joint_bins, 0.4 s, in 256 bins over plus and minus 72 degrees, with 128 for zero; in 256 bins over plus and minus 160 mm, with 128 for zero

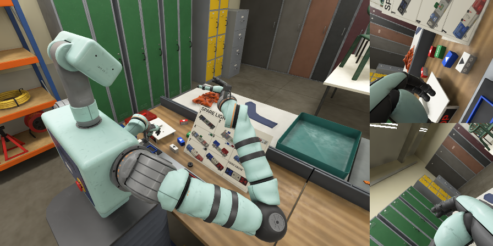R joints 37 62 -10 130 -110 34 -84, 402 -110 520, -6 99 12, 100 6 -4, 81, tips 13 -10 103, 18 89 104, 3 90 105. L joints 0 8 -25 137 19 -126 49, 335 200 132, 4 38 -92, -100 6 -2, 53, tips 13 -7 105, 18 -71 106, 3 -72 106. Torso joints 355. Base. Camera -140 -511 806, 59 57 -57, 69 -73 -1

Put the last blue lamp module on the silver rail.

127 129 130 130 126 128 130 255 128 128 128 128 128 128 128 128 128 127 128 127 130 127 128 128 167 128 128 128 128 128 128 128 128 128 128 129 128 128
